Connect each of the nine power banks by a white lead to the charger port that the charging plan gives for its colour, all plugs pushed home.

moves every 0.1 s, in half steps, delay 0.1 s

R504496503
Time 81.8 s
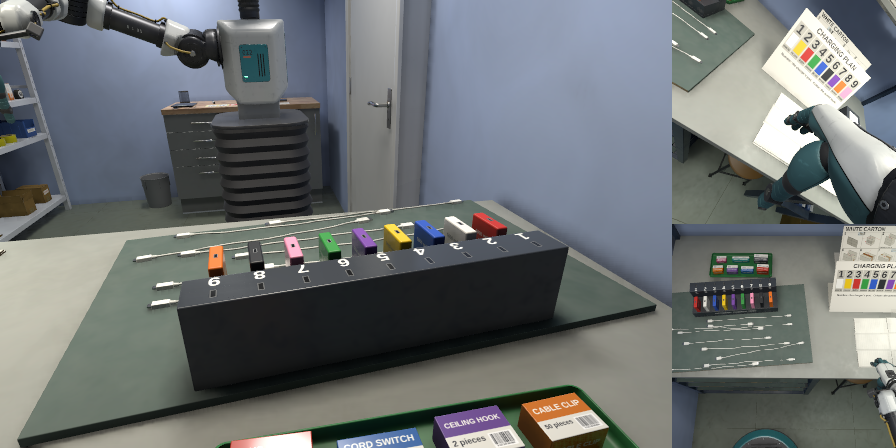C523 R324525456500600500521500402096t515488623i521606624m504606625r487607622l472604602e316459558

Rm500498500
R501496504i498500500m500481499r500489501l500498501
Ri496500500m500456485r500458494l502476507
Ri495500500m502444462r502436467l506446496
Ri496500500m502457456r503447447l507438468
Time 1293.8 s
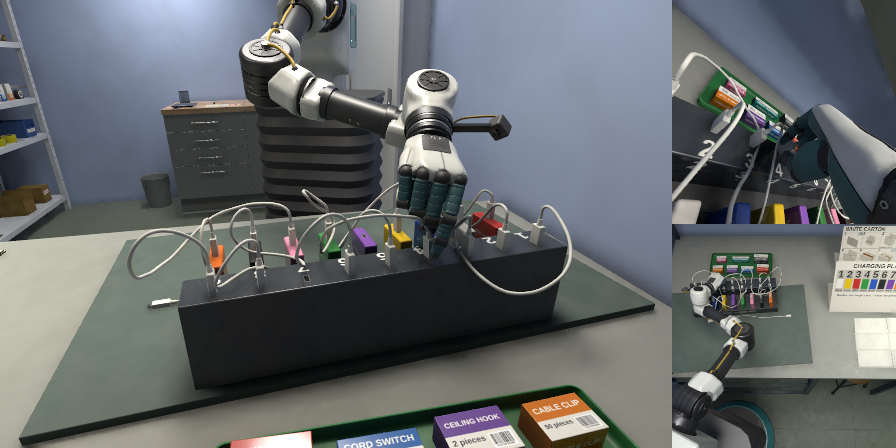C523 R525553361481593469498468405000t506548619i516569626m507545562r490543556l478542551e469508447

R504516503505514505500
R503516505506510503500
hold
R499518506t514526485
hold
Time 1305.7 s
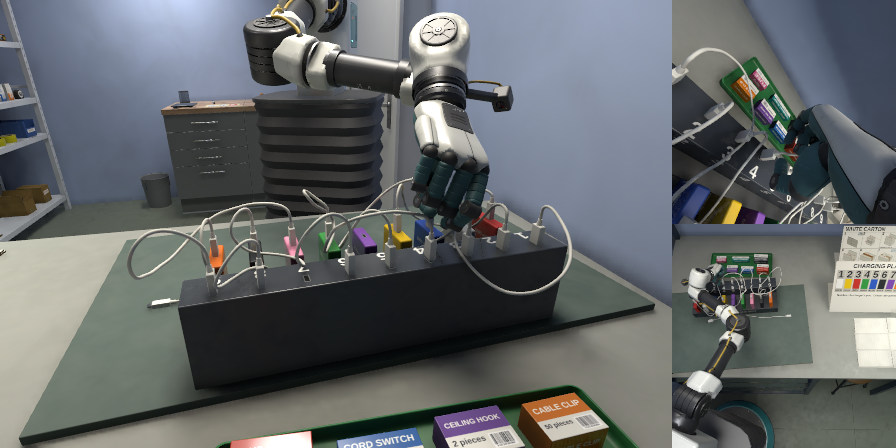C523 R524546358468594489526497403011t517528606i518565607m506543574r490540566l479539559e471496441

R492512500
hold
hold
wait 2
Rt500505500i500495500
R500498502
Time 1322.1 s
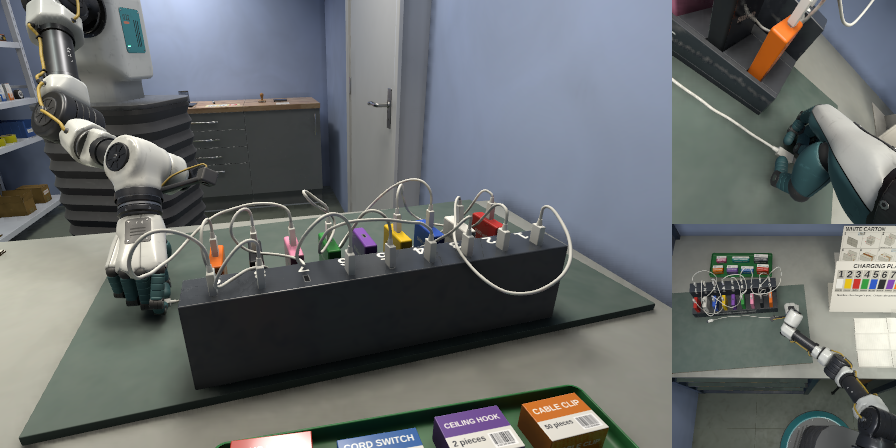C523 R431584377500600501527501404008t517531607i518563608m506544574r490540566l479539559e364526454

hold
hold
hold
Rt500505500i500495500
hold
Ri500495500
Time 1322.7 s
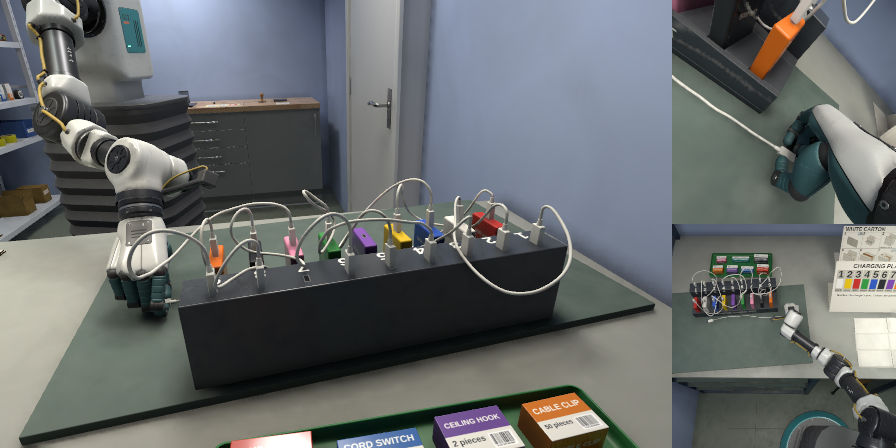C523 R431585377500600500527500404003t517534607i518560608m506544574r490540566l479539559e364526455

Ri501495500
Rt500499499i500498499
Rt501502497i501496497m500500498r500500498l500500498
Rt501506496i501494496m500500497r500500497
Rm500500497l501500497
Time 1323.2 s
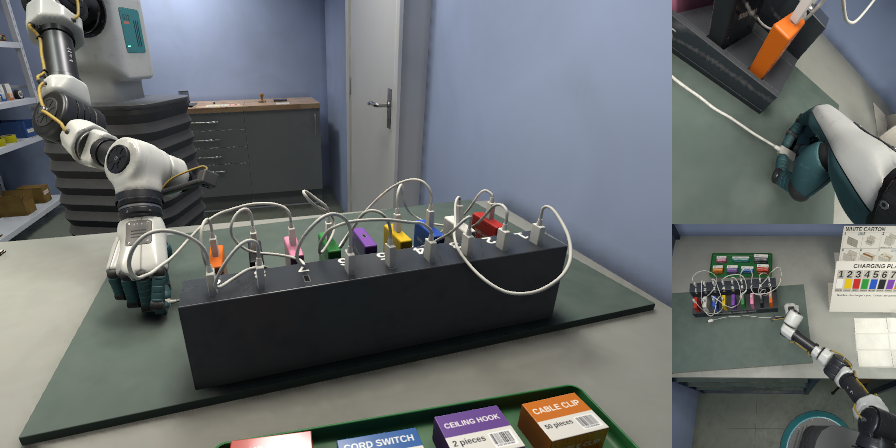C523 R431585377500600500527500404001t518534606i519558607m506544572r490540565l479539558e364526455

Rt500507497i501493497m500500497r500500497
Rm500500497r500500497l501501498
Rm500500497l500500498
Rt501507497m500500497r500500497l500500498
Ri501492496m500500497l500500498
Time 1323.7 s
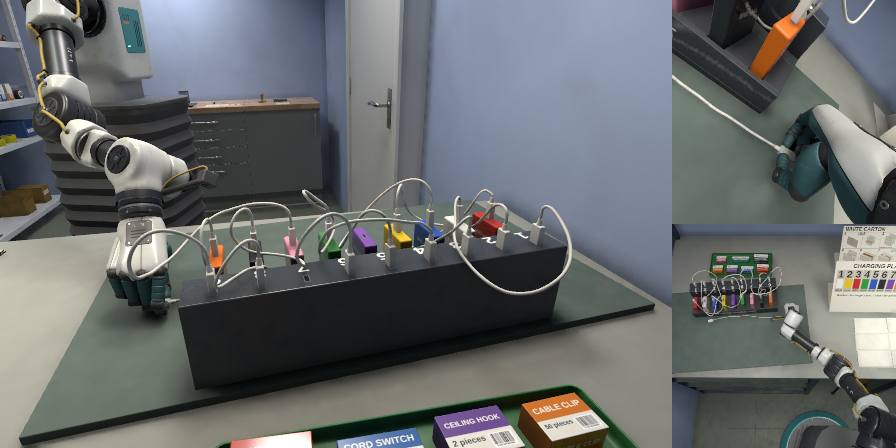C523 R431585377500600500527500404001t517535606i518558608m506544568r490540561l479540555e364526455

hold
Rm500500497r500501497l500501498
hold
R500494502
R500488502m500501498r499501499l500501499
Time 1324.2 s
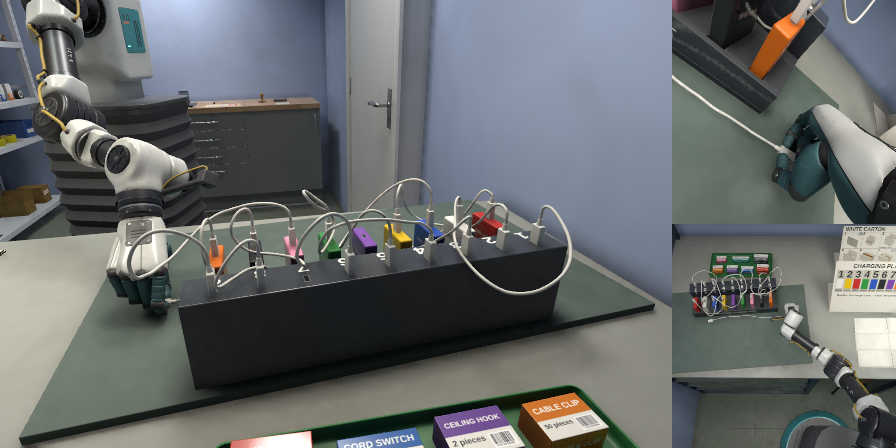C523 R431585377500600500527500404001t518534606i518557608m506544564r491541557l479541552e364526455

R498484502
R498480502
R497482504r500502499
hold
hold
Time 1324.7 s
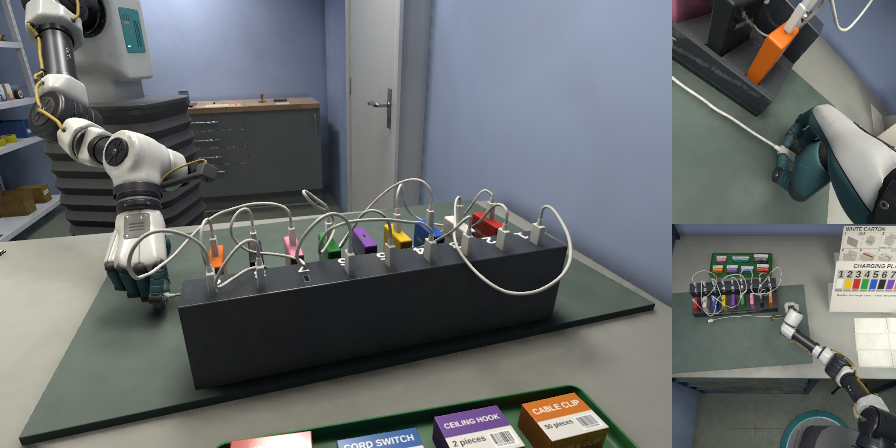C523 R431582377500600500527500404001t518534606i518557608m506545563r490543556l478542551e362525454

hold
R497490516500506500500
R494482531500512500500
R491476549500518500500
R488472563500522500500
R486478577500524500500
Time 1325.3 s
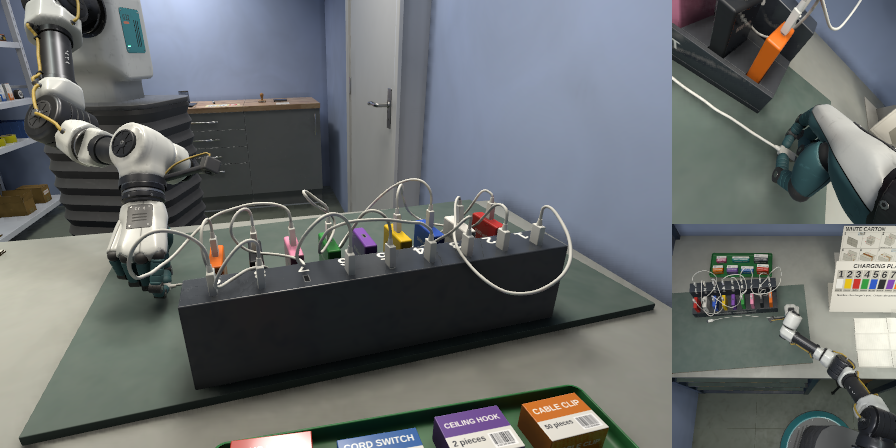C523 R430579383500600500518500402001t518534606i518557608m506545563r490543556l478542551e357529455

R484484586500522500500
R483488592502522500500
R480490596502520500500
R479494592502518500500
R475498589500512502500
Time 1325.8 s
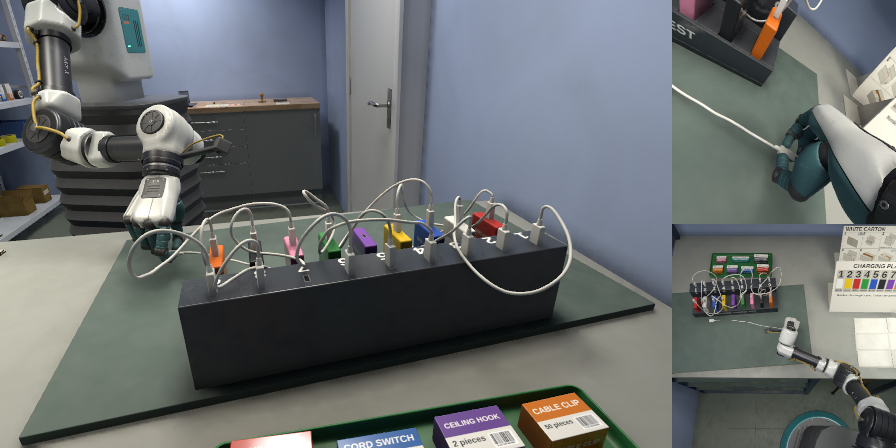C523 R425576405501600500499500400001t518534606i518557608m506545563r490543556l478542551e350537463

R472500584500506502500
R466502581
R465504579502502500500
R464504575502500500500
R454506563502494500500
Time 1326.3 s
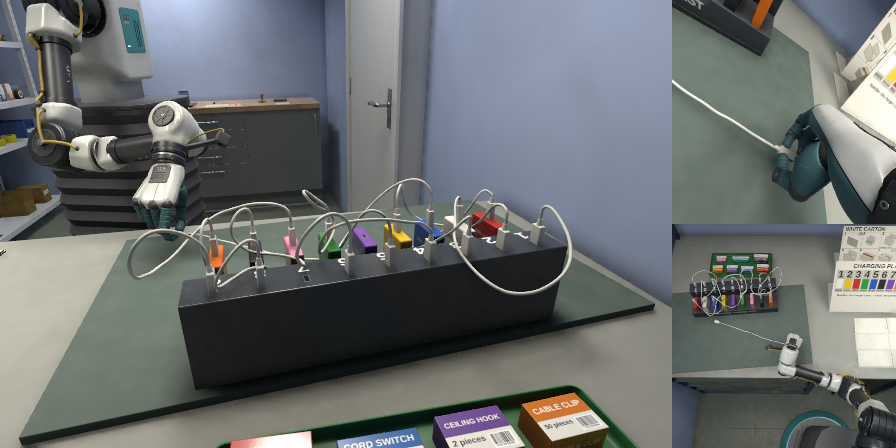C523 R418577426501600500494500400001t518534606i518557608m506545563r490543556l478542551e342544474

R440508548500488500500
R427512531500482500500
R421512520500480500500
R424510504500484498500
R428508495501488496500
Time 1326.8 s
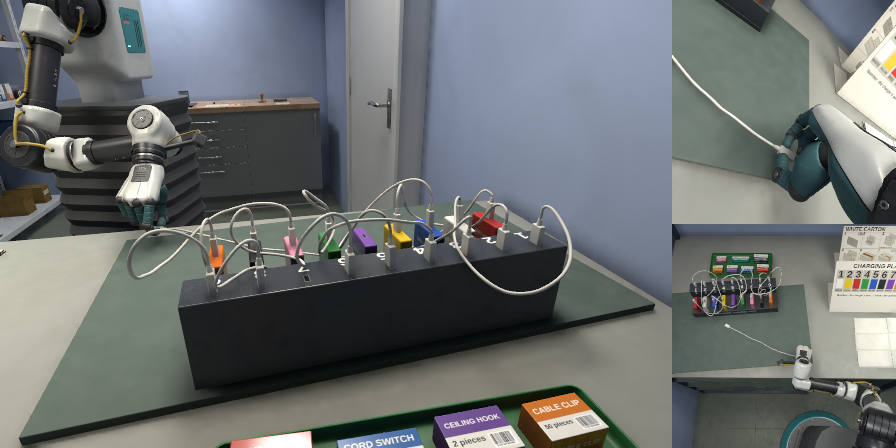C523 R401580435501600500506500400001t518534606i518557608m506545563r490543556l478542551e317539471

R432508485501492494500
R434508484501494494500
R446510486501496492500
R459512490502496490500
R478512496504498491500
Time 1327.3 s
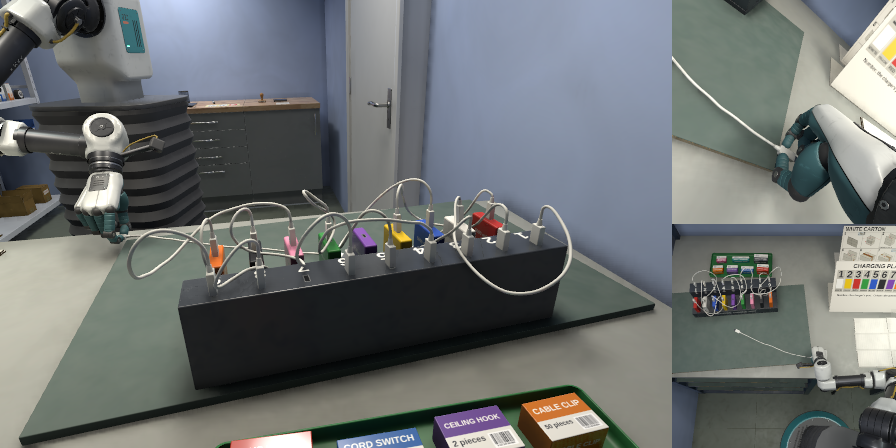C523 R385583431507600501512500401001t518534606i518557608m506545563r490543556l478542551e299515453

R494510501
R502508502501500496500
R504504503499500496500
hold
hold
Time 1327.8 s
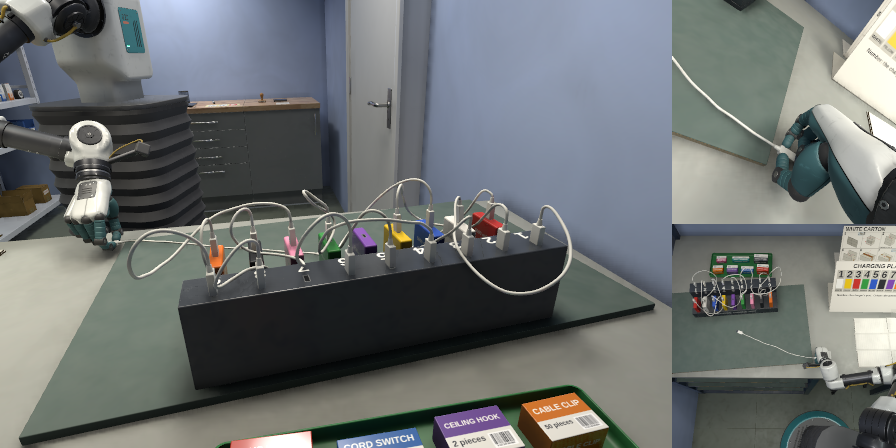C523 R383585431512599502513500401001t518534606i518557608m506545563r490543556l478542551e297513452

R502498500
hold
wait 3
R506500503
hold
hold
